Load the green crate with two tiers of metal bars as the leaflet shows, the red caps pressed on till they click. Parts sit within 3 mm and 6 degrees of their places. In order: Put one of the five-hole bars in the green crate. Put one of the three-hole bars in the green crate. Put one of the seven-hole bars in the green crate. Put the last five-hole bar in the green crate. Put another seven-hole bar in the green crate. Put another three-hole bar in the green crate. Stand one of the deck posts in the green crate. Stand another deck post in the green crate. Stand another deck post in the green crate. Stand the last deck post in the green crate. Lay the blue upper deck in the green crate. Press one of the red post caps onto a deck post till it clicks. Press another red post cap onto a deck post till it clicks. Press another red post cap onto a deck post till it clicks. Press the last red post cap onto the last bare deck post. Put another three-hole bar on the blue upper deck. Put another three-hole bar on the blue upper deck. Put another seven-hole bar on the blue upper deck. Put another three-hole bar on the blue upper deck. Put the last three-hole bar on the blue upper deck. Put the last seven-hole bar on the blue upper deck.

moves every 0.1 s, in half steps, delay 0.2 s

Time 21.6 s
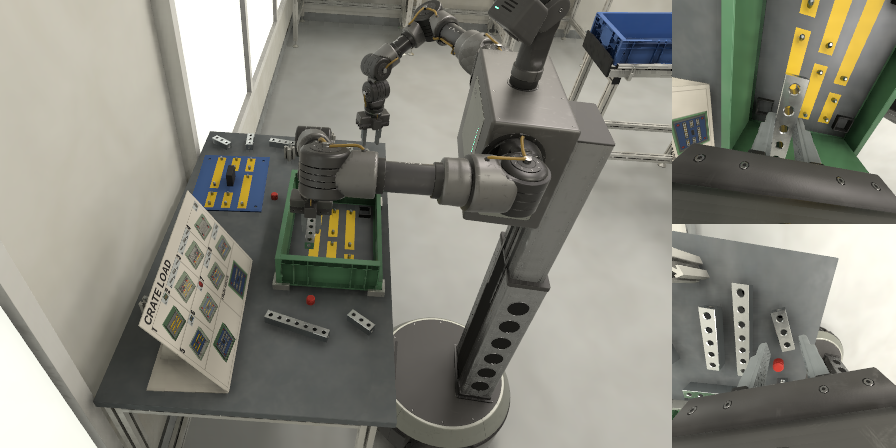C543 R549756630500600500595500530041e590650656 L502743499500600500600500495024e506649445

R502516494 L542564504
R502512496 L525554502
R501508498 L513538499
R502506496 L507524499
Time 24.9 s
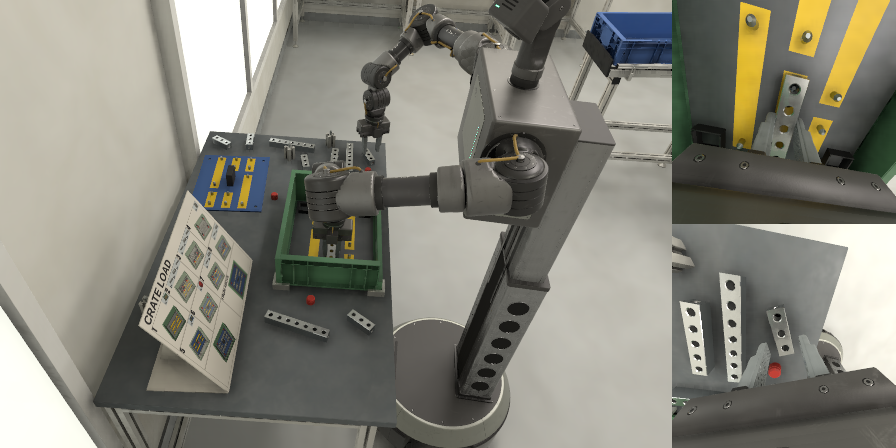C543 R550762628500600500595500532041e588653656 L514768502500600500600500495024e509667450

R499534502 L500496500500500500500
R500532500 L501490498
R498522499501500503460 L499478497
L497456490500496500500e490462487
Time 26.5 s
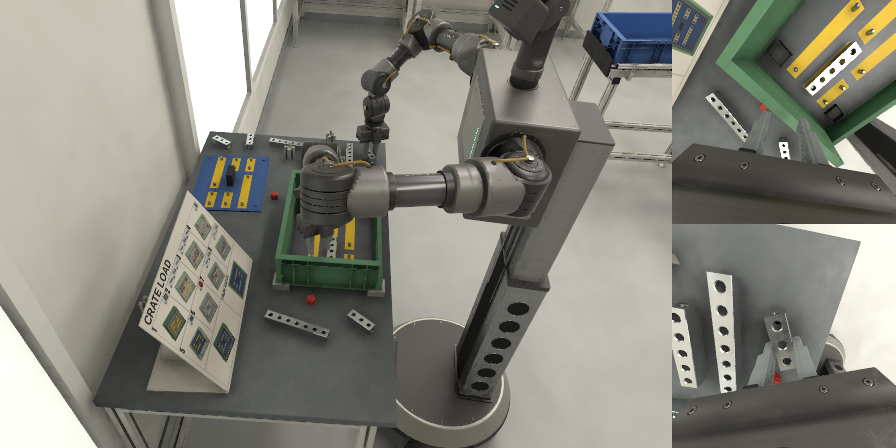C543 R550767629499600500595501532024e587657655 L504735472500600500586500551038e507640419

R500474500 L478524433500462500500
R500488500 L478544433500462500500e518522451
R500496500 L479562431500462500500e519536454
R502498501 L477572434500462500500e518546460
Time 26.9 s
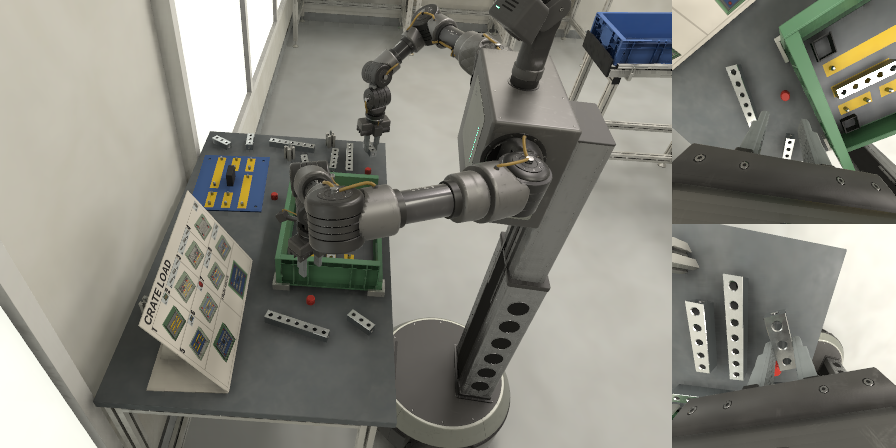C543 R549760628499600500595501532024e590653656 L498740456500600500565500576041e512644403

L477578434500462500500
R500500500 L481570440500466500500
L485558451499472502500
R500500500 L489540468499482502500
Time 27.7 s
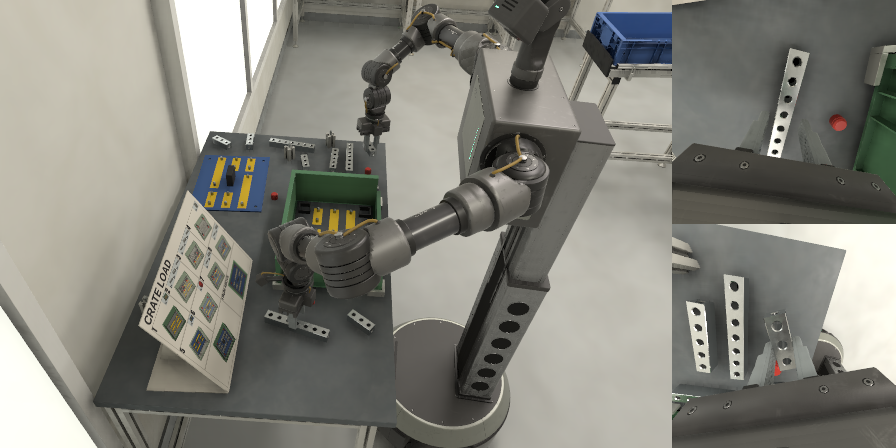C543 R549760628499600500595501533024e590653656 L492762438500600500534500594041e517658394

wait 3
L501498503
hold
hold
L500500500
hold
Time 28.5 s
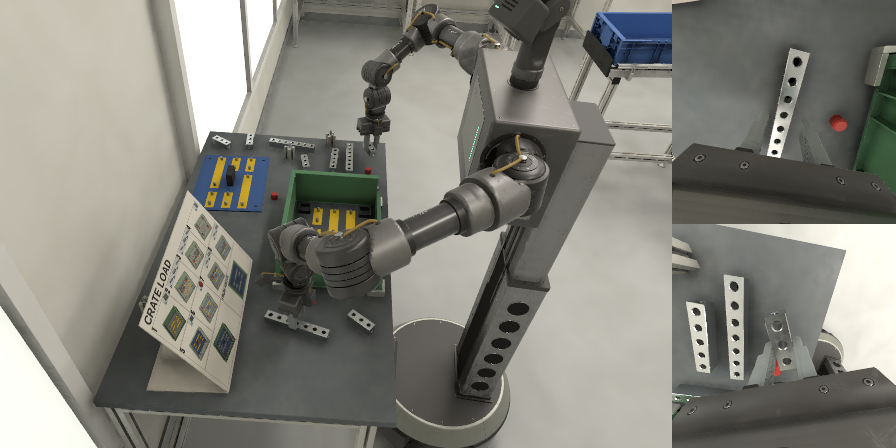C543 R550760629499600500595501532024e590653656 L492762438500600500534500594041e517658394

R500496496
R496492490500502500500
R488486476500504500500
R478478459501506498500 L501500498
R468468441501506498500
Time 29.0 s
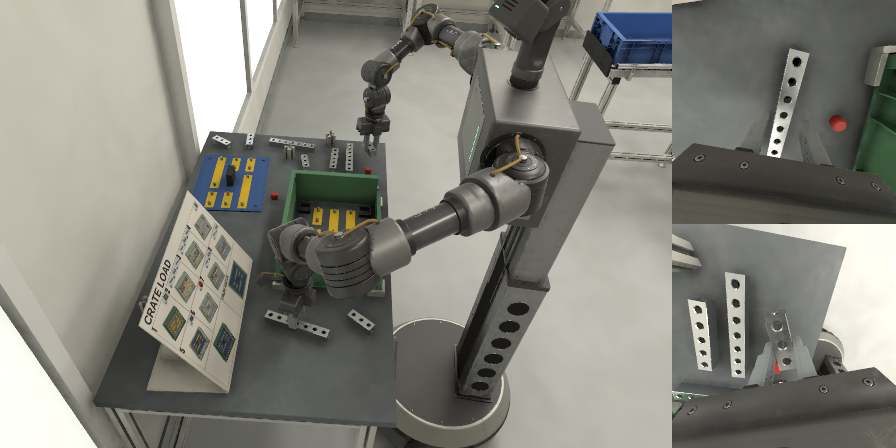C543 R549758626499600500595501531024e588652656 L492762438500600500534500594041e517658394

R459460427500508500500e435480474
R458456418500510500500 L498500499
R456454413500512500500
R454452412498512499500
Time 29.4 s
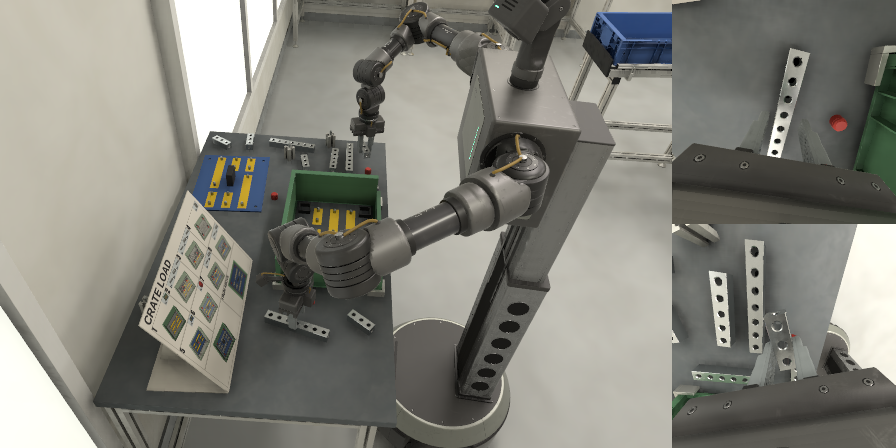C543 R540751612500600501597500525024e575649650 L491762438500600500534500594041e517658394

R452452411498512499500
R454454412500510500500
R456454413500510500500e425470435 Le501500498
R453458409500512500500
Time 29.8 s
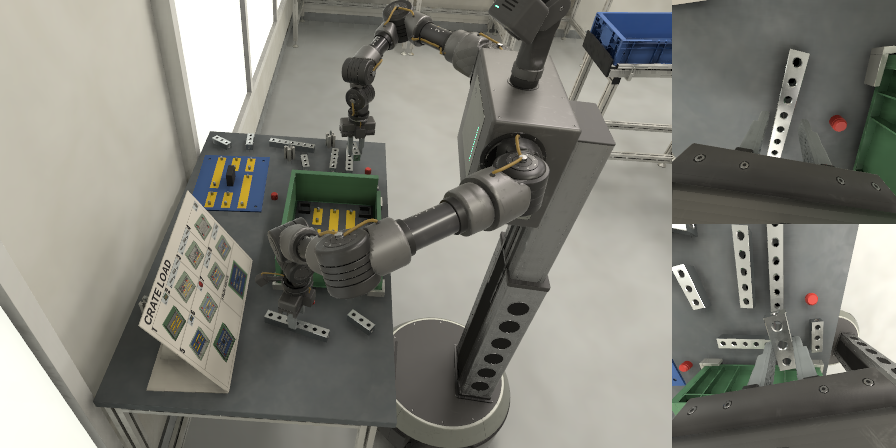C543 R530741594500600500599500517024e559645640 L491762438500600500534500594041e517658394

R451464409500512500500
R451472404500512500500e432472414
R450482406500512500500e437466412
R450488406500512500500e443478407
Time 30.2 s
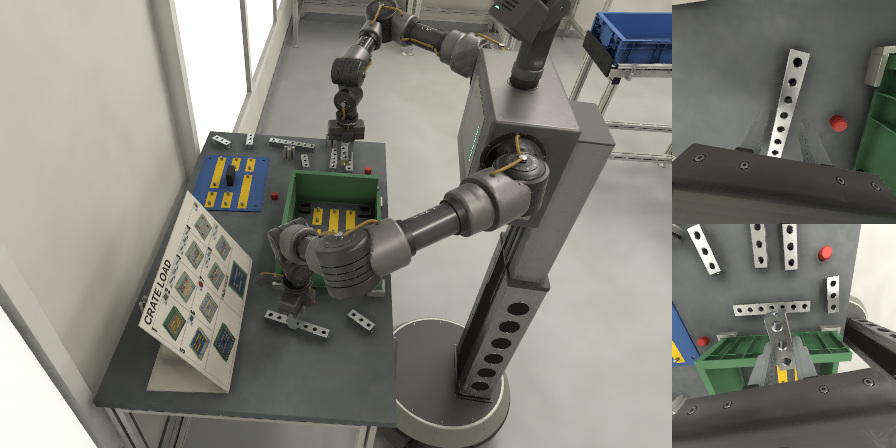C543 R520733574500600500600500508024e544639624 L491762438500600500534500594041e517658394

R451492409499510502500e452494416
R461502421499508502500e463506427
R468512440500508500500 L502500501
R477532456500506500500
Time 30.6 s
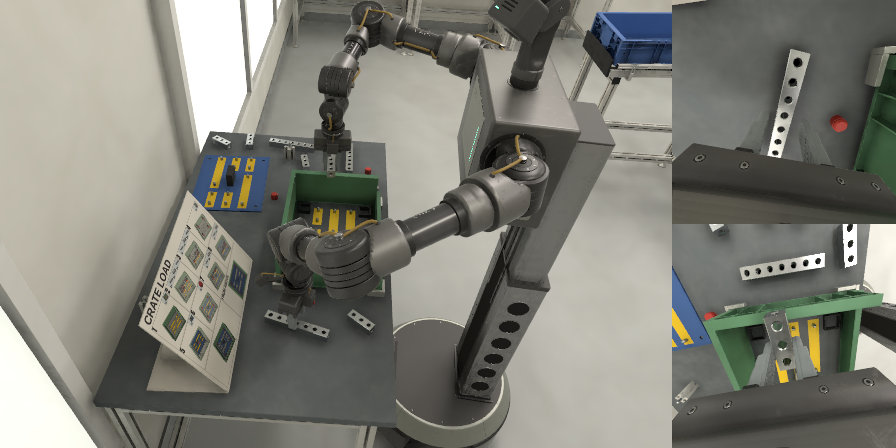C543 R510732556500600500600500500024e533637605 L491762438500600500534500594041e517658394

R480552464499504502500
R485574472499504502500
R486590475
R489590478500502500500
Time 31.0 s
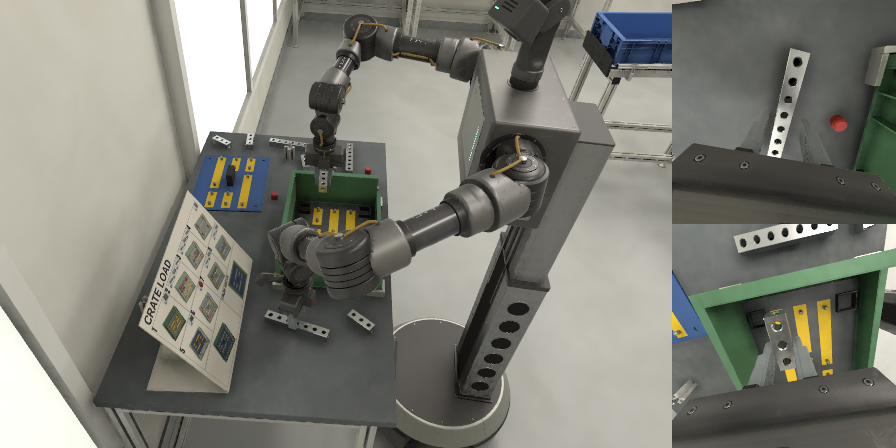C543 R505742547500600500600500496024e529646596 L492762438500600500534500594041e517658394

R492580484500504500500
R494556489
R496536494
R499518497499500502500
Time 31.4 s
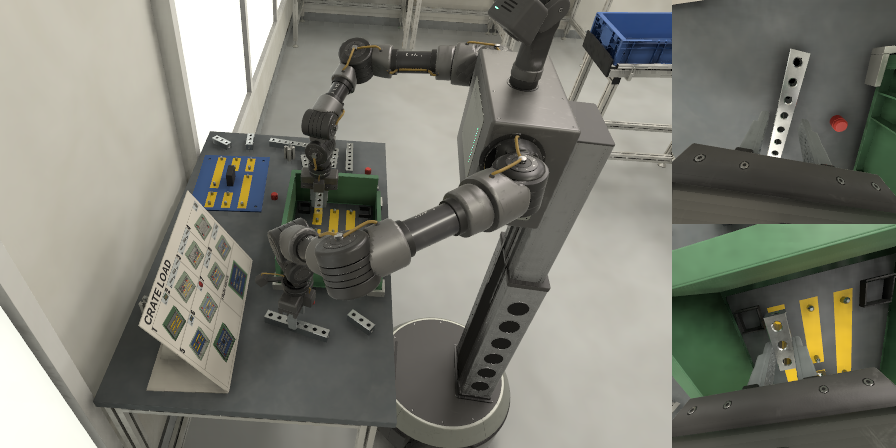C543 R503758544501600500600499494024e528656590 L491762438500600500534500594041e517658394

R500508500
hold
hold
hold
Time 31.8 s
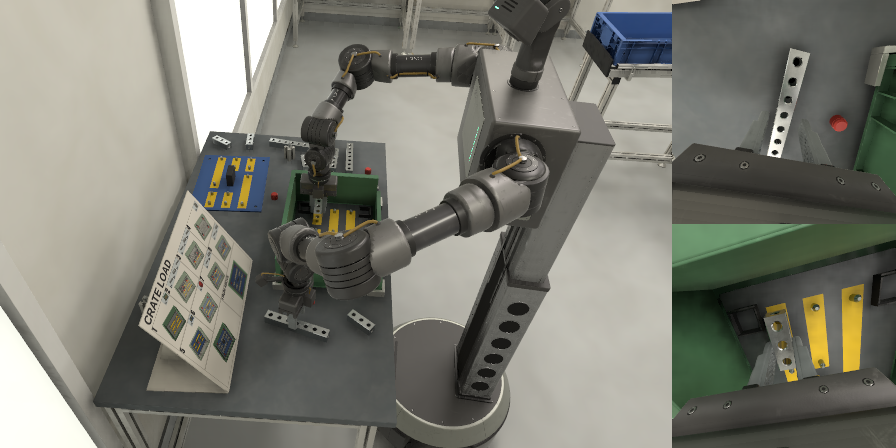C543 R503762543500600500600500494024e528660589 L492762438500600500534500594041e517658394

R500502500
R499506502
R499512502
R499516502
R500518500
R500516500
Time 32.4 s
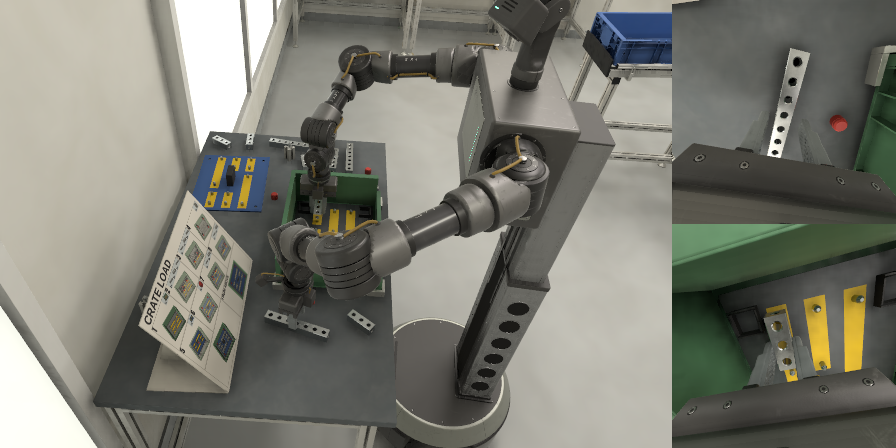C543 R503764544500600500600500494024e528662588 L492762438500600500534500594041e517658394

R500512500
R501508498
R501504498
hold
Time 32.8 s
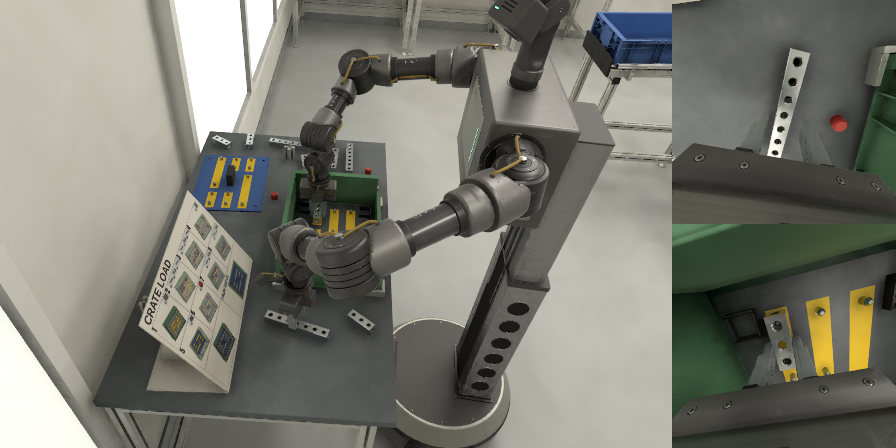C543 R502767544500600500600500494024e528664587 L492762438500600500534500594041e517658394

hold
R500502500498500499514 L500506500
R500500500 L500514500
R500492500500500500500 L500528500
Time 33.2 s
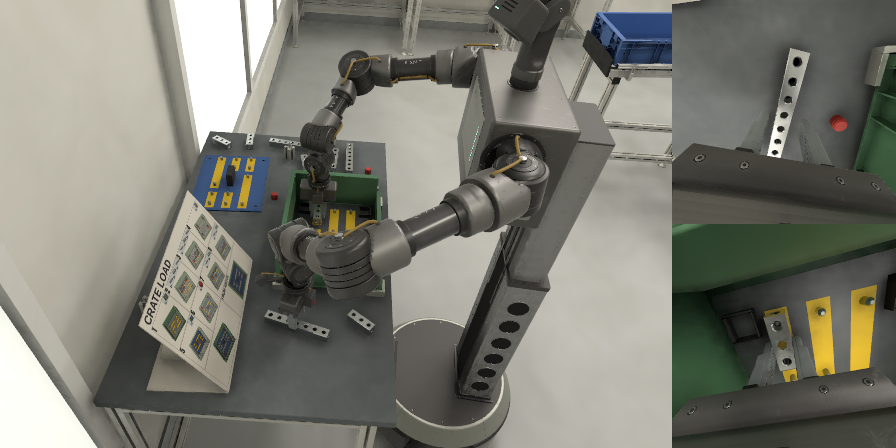C543 R503767544500600500600500494025e528664587 L492762438500600500534500594041e517659394

R501478503 L501536498499498502500e498516510
R501460509 L503532499
R502442516 L500520500500500500460
R506422528 L500508500500500500460
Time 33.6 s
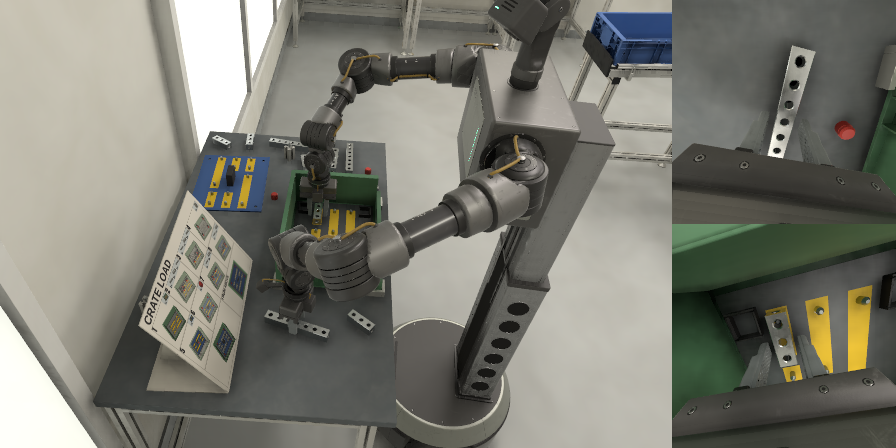C543 R503763544500600500600500494038e528661589 L492769438500600500533500594041e517662396

R509410542 L502502501500500500460
R510412554 L502500501500500500468
R511418558
R510436560501502498500e522446558
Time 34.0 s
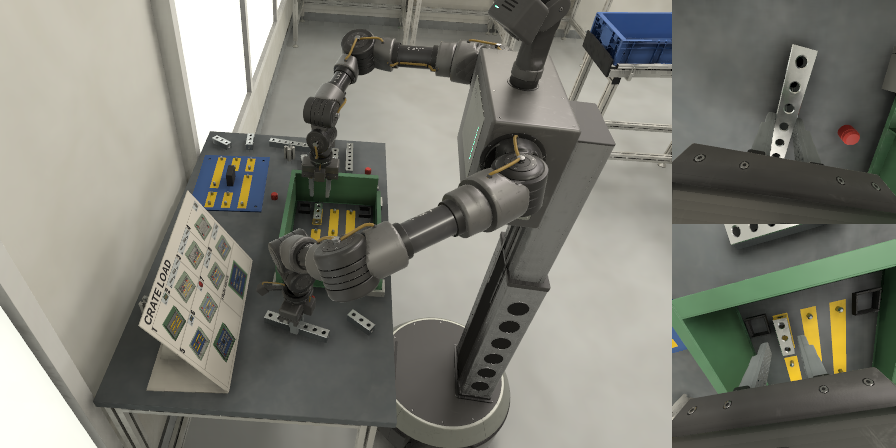C543 R504745552499600500600501494038e530649600 L492770438500600500534500594024e517663396

R510458565
R513482579 L500500500
R515500590500502500503 L500498500
R515520597 L500490500
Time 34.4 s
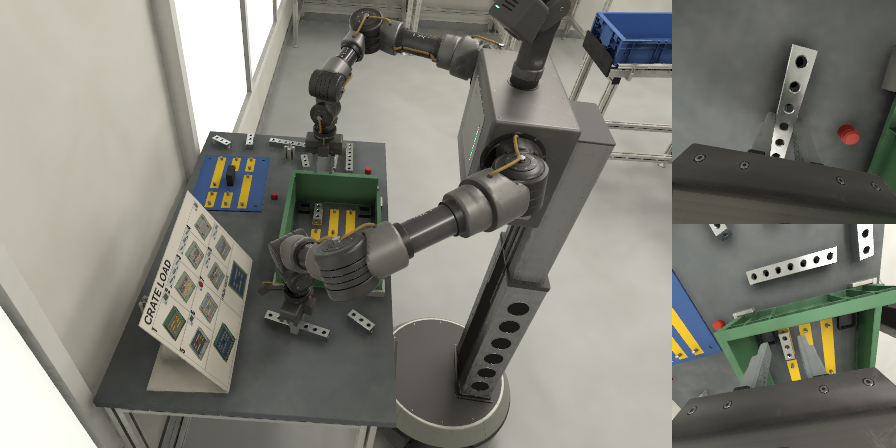C543 R507736566500600500600500494038e536641613 L492770438500600500534500594024e517663396

R518534600 L500480500
R518544600e546520562 L500464500
R516550597500502500500e541520553 L500452500
R515552595 L500456500
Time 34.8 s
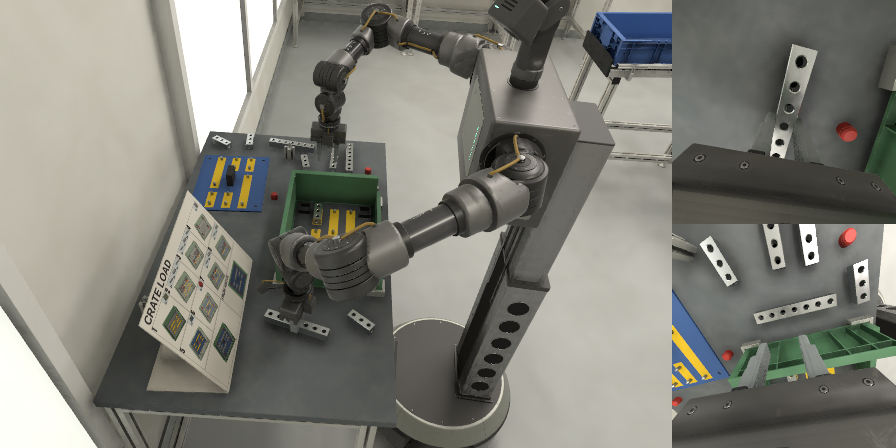C543 R510741584500600500600500493041e544643624 L492767438500600500534500594024e517662396

R517552596500502500500 L499472502
R517552596 L502488501
R515550590 L499494502
R512542576
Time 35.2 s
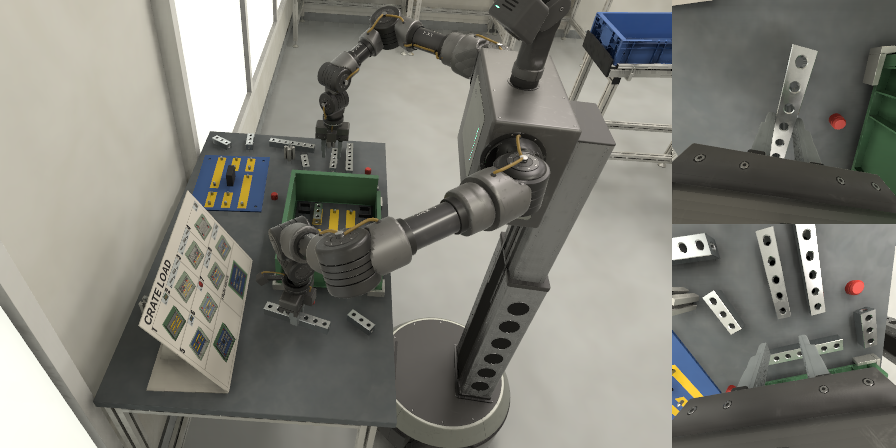C543 R514753608500600500600500491041e555650636 L492760438500600500534500594024e517657393

R513534564500502500500
R509522542
R505514526
R500506511 L501498498
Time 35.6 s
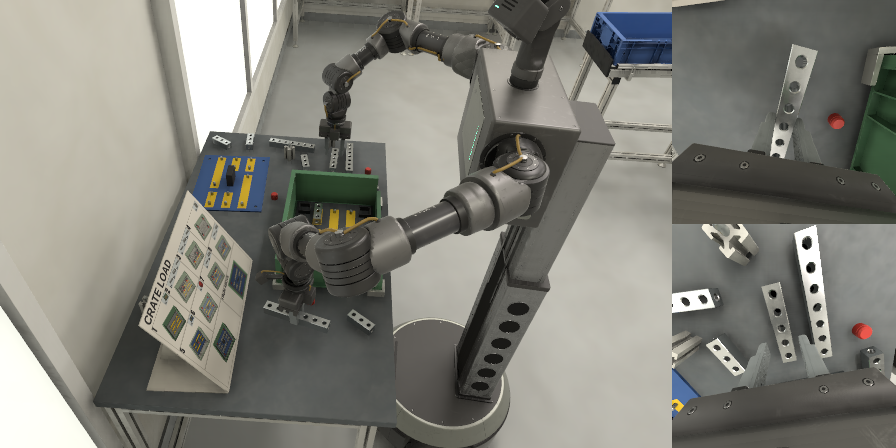C543 R516761621500600499600499491041e561654641 L492760438500600500534500594024e517657394

hold
hold
hold
L502490505500502500500
L502478512500506500500
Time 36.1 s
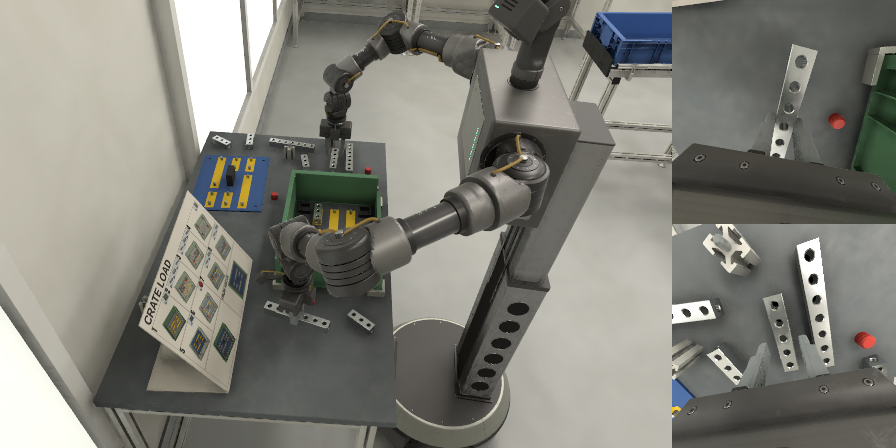C543 R516762622500600500600500491041e561655641 L492760438500600500534500594024e517657393

L502458522500512500500
L504442532500516500500
L506422543500522500500
L509412553500526500500e483440526
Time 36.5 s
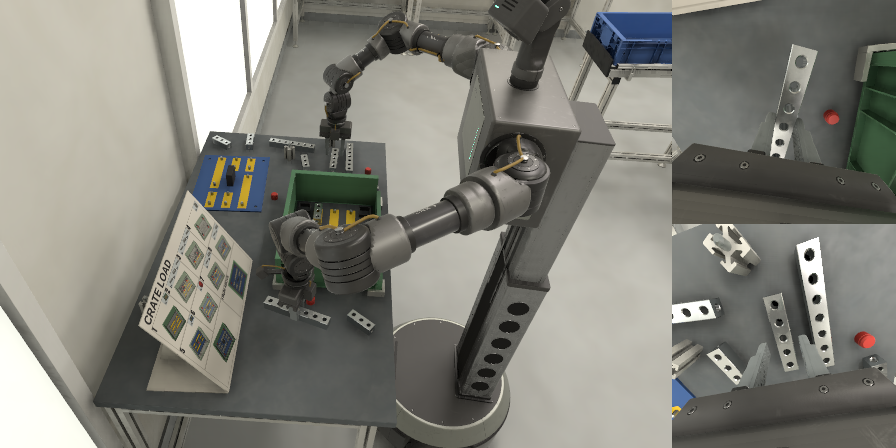C543 R516762622500600500600500491041e561655641 L492754441500600500539500592024e516652395

L508416555500530500500
L507430557498530499500
L507452561498532499500
L509470568500536500500
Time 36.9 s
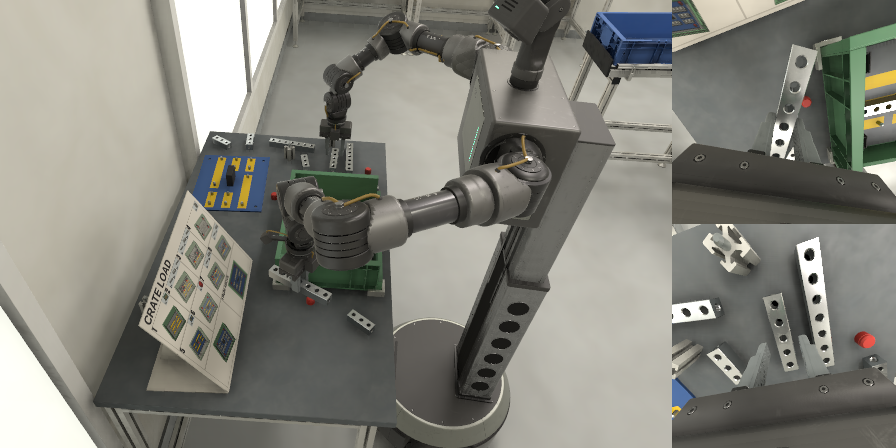C543 R516762622500600500600500491041e561655641 L494737451500600500556500583024e513641401

L509484573500538500500
L508492575500538500500
L508494577500538500500e482492570
L509494577502540501500e486490572
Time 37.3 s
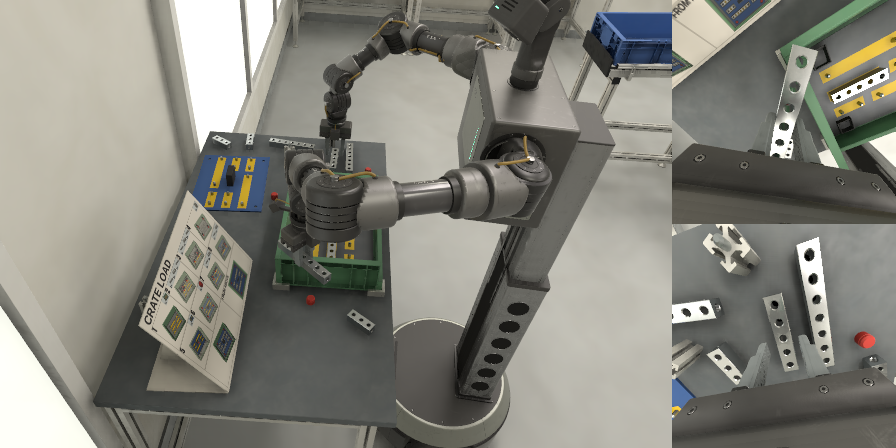C543 R516762622500600500600500491041e561655641 L495732466500600500576500565024e509638414

R502500501 L509494577502540501500e489488569
Re496494498 L510496575500540500500
L509498573500538500500
L509500573500536500500
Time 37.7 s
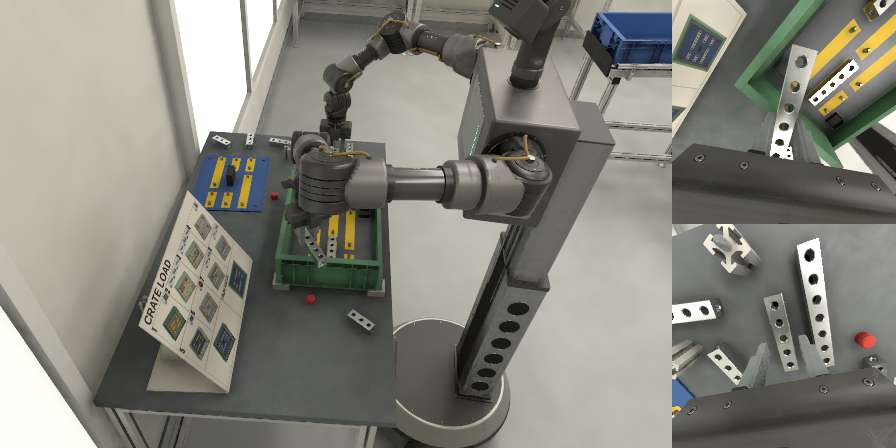C543 R516762622500600500600500491041e561655641 L497731482500600500592500540024e506637430

L510510565500534500500
L507518557500530500500
L506538543502524501500
L505560536502518501500
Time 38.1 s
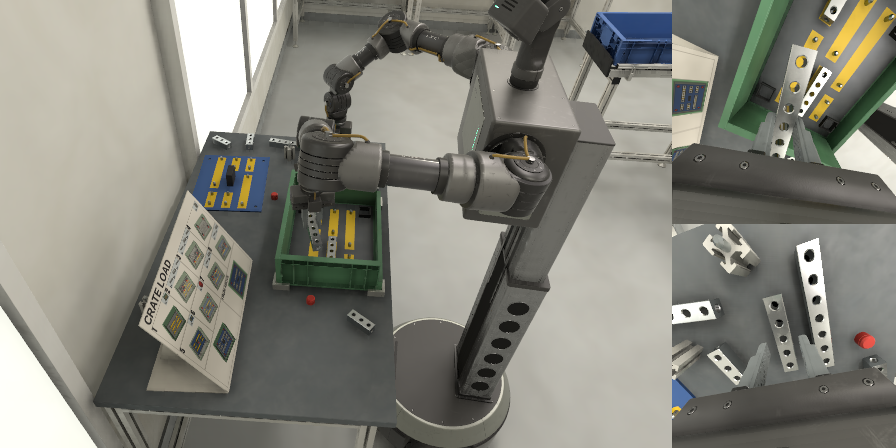C543 R516762623500600500600500491041e561654641 L499732497500600500599500515024e506638444

L503582529500516500500
L502594527499514502500
L504590523501512503500e508560540
L504572517502510501500
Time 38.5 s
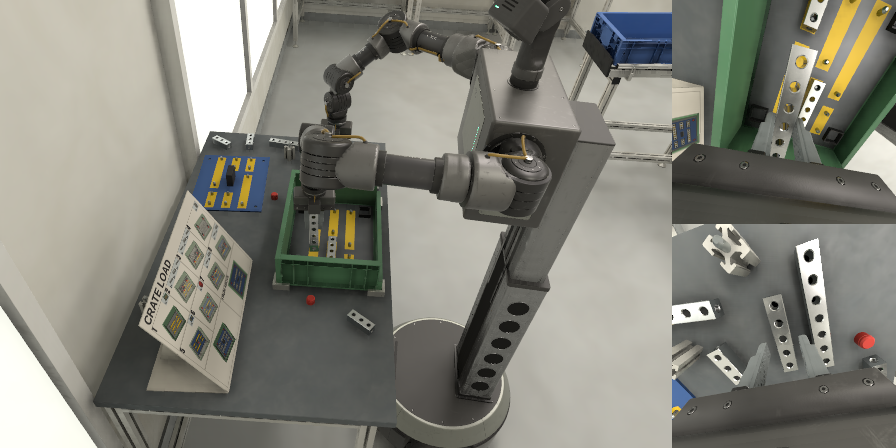C543 R516762622500600500600500491041e561654641 L500747504500600500600500501024e507650453

L502548512500506500500
L501530507
L501512503
L503504499
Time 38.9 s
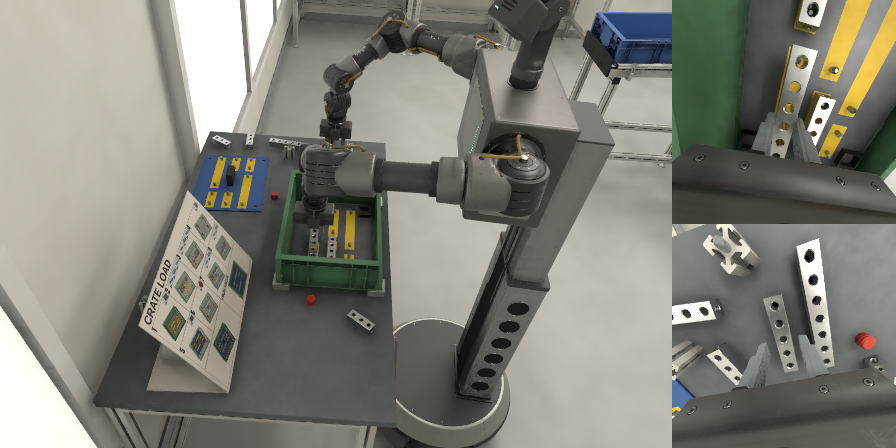C543 R516762623500600500600500491041e561654641 L501761508500600500600500495024e509658458

L501498498
L501498498500502500500
hold
hold
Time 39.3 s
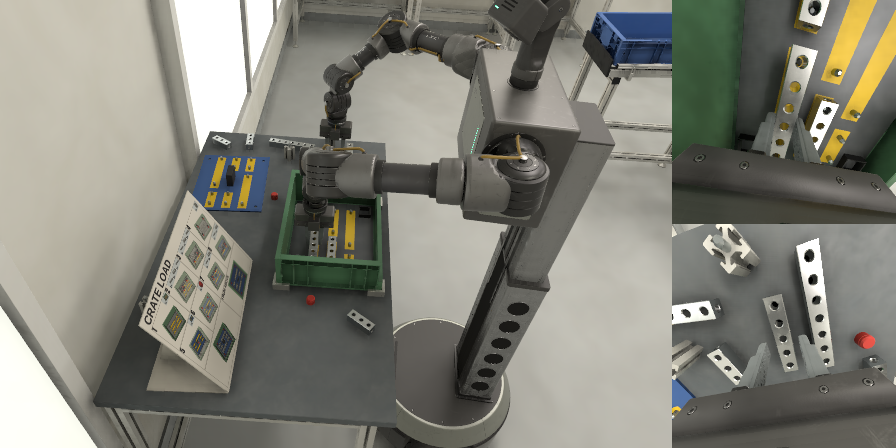C543 R516762622500600500600500491041e561654641 L501762508500600500600500495024e509658458

L500500500
L499504502
L499510502
L500514500
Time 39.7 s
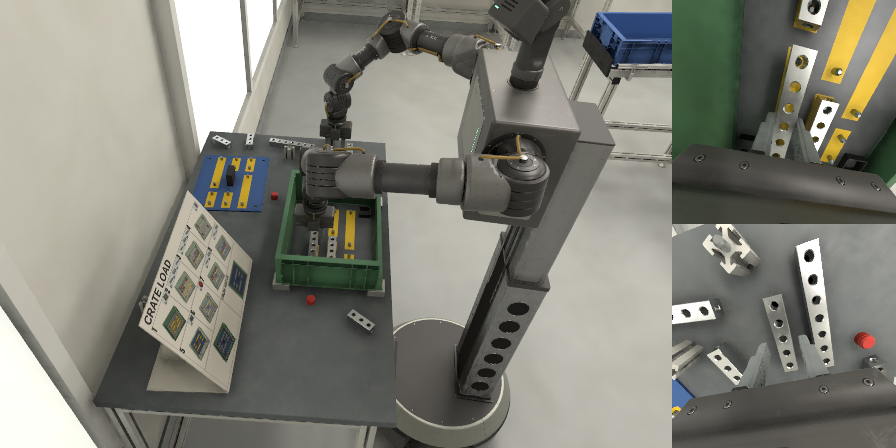C543 R516762622500600500600500491041e561654641 L501762508500600500600500494024e509659458

L501516498
L503516499
L500514500
L500508500
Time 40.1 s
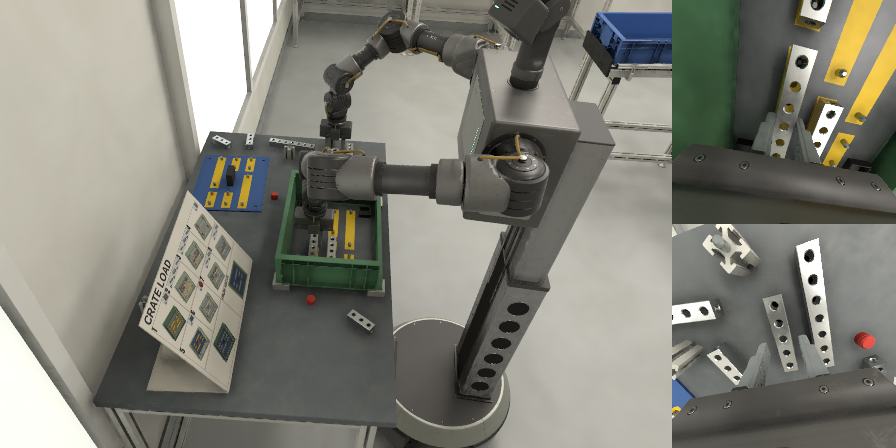C543 R516762622500600500600500491041e561654641 L501766508500600500600500494024e509661459

L500502500
hold
hold
hold
hold
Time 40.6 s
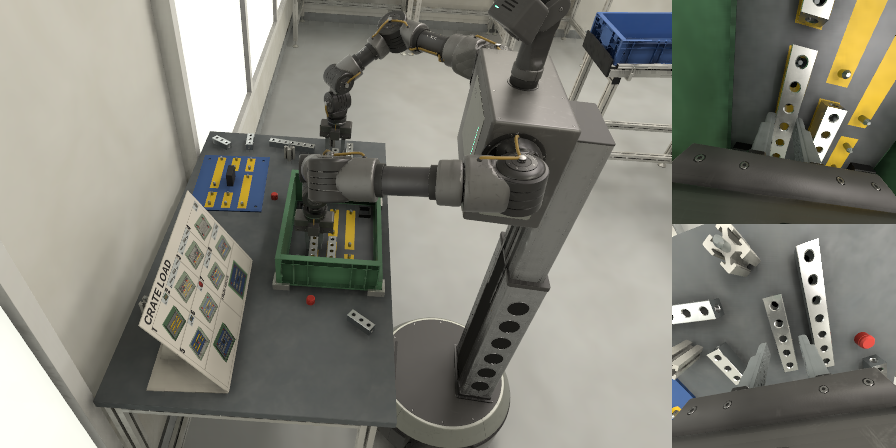C543 R516762622500600500600500491041e561654641 L501767508500600500600500494024e510662459

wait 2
R500506500 L501500498500500500515
R500514500 L501500498500500500513
R500528500 L502490496
R498534499 L502478494500498500500
R501530498 L504458491500496500500
R500520500502500501460 L506438485500492500500
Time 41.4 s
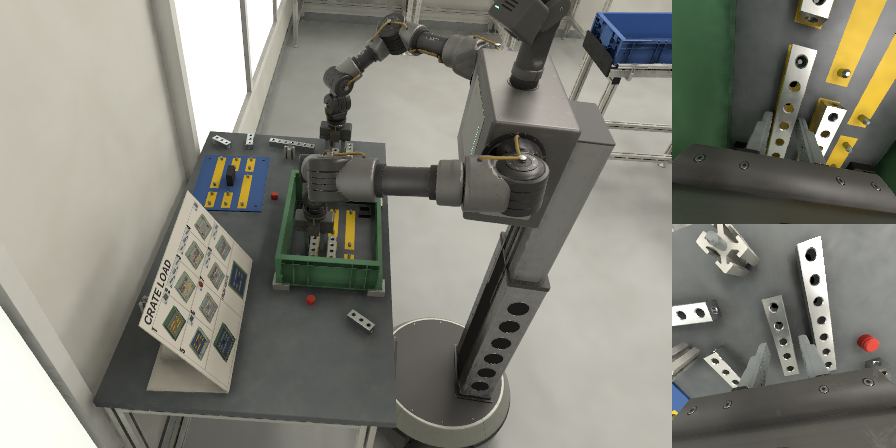C543 R516766623500600500600500491041e560657639 L501766508500600500600500495037e509661458

R500510500 L512426466500486500500e487444453
R500502500 L519422447500478500500e487438436
L525424428501470498500
L529428419501466498500
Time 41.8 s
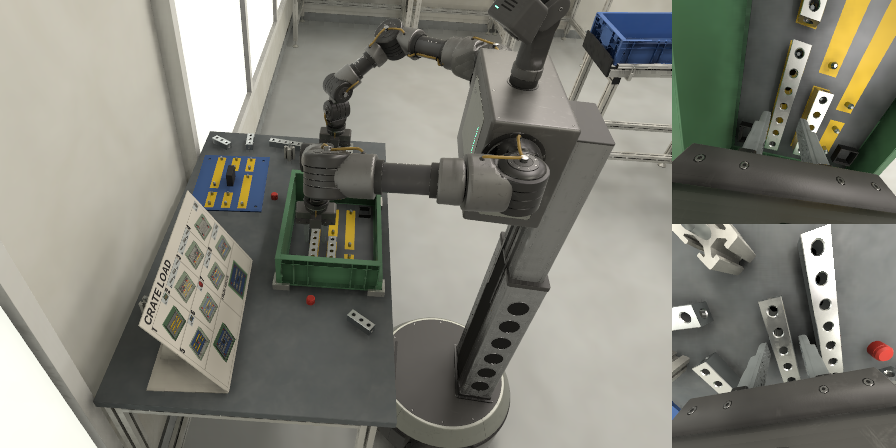C543 R516770623500600500600500491033e559659638 L502753503499600500600501503037e506650448

L528438414500464500500
L528452414498464499500
L532472411499462497500
L533488410499462497500e514490408
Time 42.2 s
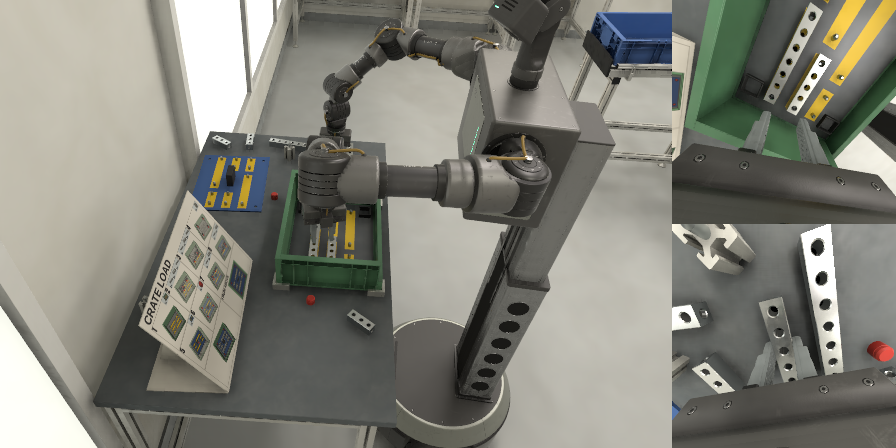C543 R516770623500600500600500491025e559659638 L508739486499600501596501527037e506642429

R500490500 L532502405501460498500e520496409
R501480498 L532508405501460498503
R500464500 L533512403498460499500
R500452500 L534516406498462499500
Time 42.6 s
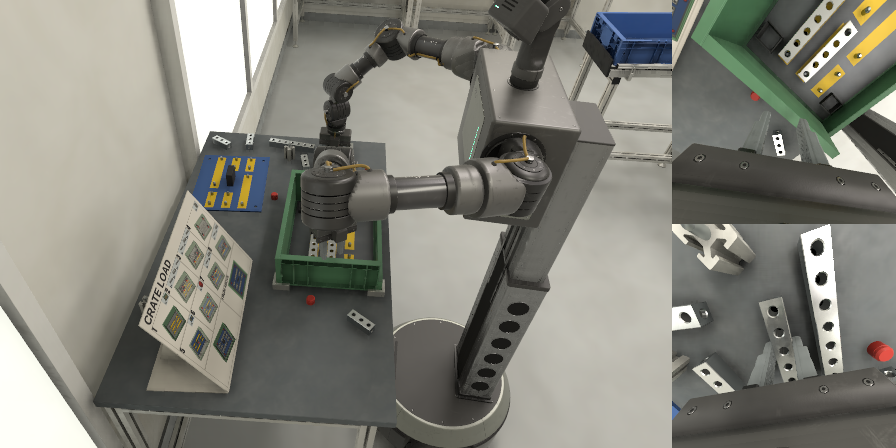C543 R516769623500600500600500491025e559658639 L514736467499600501585500553037e510641410

R500458500 L533518408500462500500
R501472498 L534520406500460500500
R503486499 L531520407500460500500
L531522407500460500500
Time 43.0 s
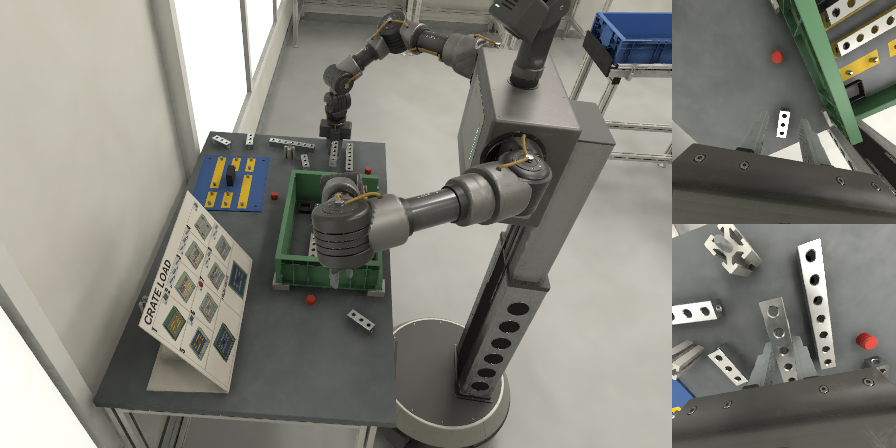C543 R516761623500600500600500491025e561653641 L521740447499600500566500575040e518645390

L531522409500462500500e568510418
L532520411498464499500
L527516424500468500500
L521514437500474500500
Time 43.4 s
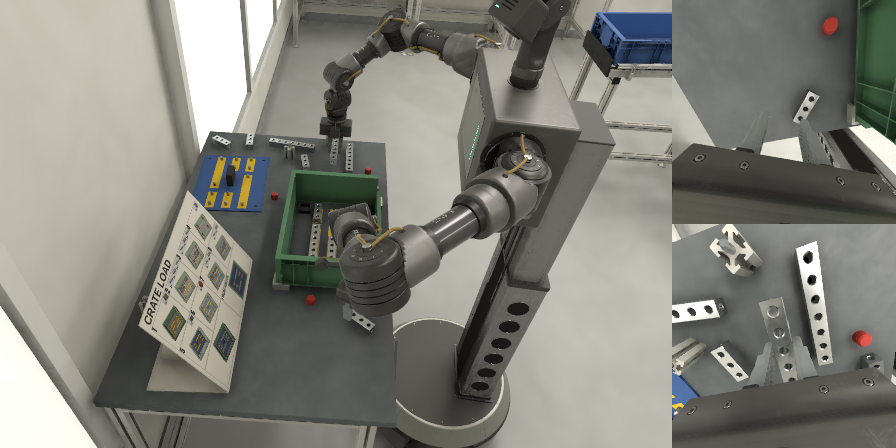C543 R516760622500600500600500491025e561653641 L527745427499600500542500591040e532648371

L514512456500482500500
L509508473500488500500
L505502489
hold
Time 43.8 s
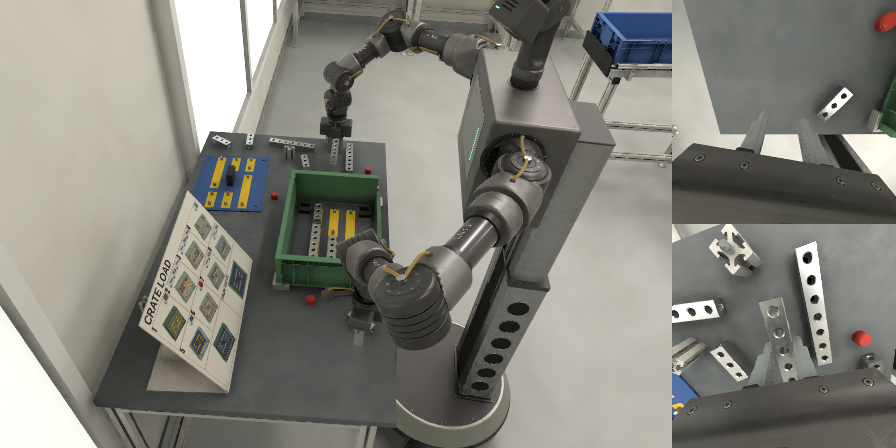C543 R516759622500600500600500491025e561653641 L531747415499600500526500597040e543649362

hold
hold
hold
hold
